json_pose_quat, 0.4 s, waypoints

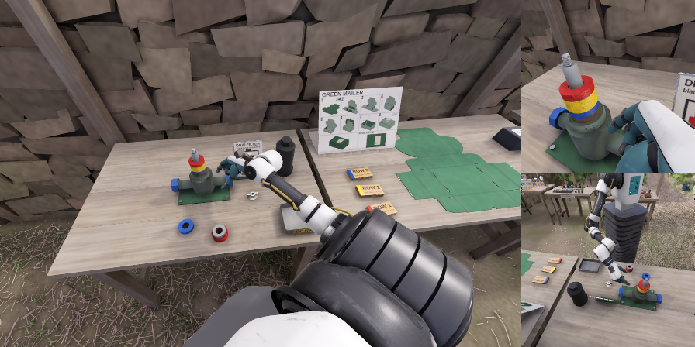R 526 -332 130, 29 65 -70, 91 -41 0, 47, tips 15 5 125, 15 89 126, 6 44 74, -10 40 66, -22 39 60. Head -45 47. Camera 49 -62 737, 47 -48 -74, -71 -70 0
{"arm": {"position": [0.526, -0.332, 0.130], "rotation": [0.211, -0.775, -0.500, -0.324], "gripper": 0.047, "thumb": [0.015, 0.005, 0.125], "index": [0.015, 0.089, 0.126], "middle": [0.006, 0.044, 0.074], "ring": [-0.010, 0.040, 0.066], "little": [-0.022, 0.039, 0.060]}, "head": [-0.791, 0.826]}

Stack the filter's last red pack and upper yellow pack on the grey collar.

{"arm": {"position": [0.609, -0.330, 0.163], "rotation": [0.201, -0.790, -0.478, -0.328], "middle": [0.006, 0.044, 0.073], "ring": [-0.010, 0.041, 0.065], "little": [-0.021, 0.039, 0.059]}, "head": [-0.789, 0.826]}
